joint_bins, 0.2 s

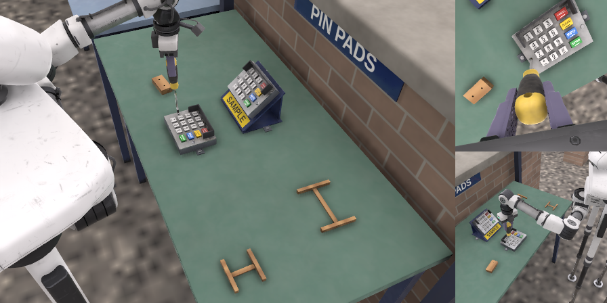R joints -82 105 75 96 -107 -102 22, 665 259 202, 1 0 -100, -64 -77 0, 31. Torso joints 630. Base. Camera 99 -559 913, 47 49 -73, 73 -69 1

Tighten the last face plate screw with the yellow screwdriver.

128 126 127 129 130 129 218 49 129 128 128 128
